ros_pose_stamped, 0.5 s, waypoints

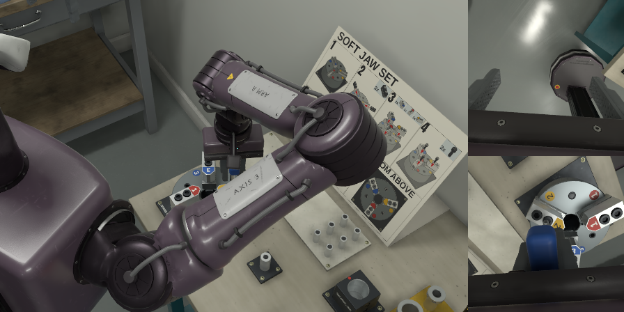R 417 -148 1053, 0 0 -100, -59 81 0, 19. L 495 346 1214, 0 0 -100, 0 -100 0, 110. Base. Camera -191 -500 1973, 55 31 -78, 51 -86 1
right_pose: {position: {x: 0.4166, y: -0.1481, z: 1.0531}, orientation: {x: 0.312, y: -0.950, z: 0.000, w: 0.001}}
right_gripper: {position: 0.0193}
left_pose: {position: {x: 0.4953, y: 0.3462, z: 1.2137}, orientation: {x: 1.000, y: 0.000, z: -0.001, w: 0.001}}
left_gripper: {position: 0.1100}
base: {forward: 0.0000, left: 0.0000, turn_left: 0.000}

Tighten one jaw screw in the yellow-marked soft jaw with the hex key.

right_pose: {position: {x: 0.4169, y: -0.1446, z: 1.0536}, orientation: {x: 0.758, y: -0.652, z: 0.000, w: 0.000}}
right_gripper: {position: 0.0001}
left_pose: {position: {x: 0.4952, y: 0.3462, z: 1.2138}, orientation: {x: 1.000, y: 0.000, z: -0.001, w: 0.001}}
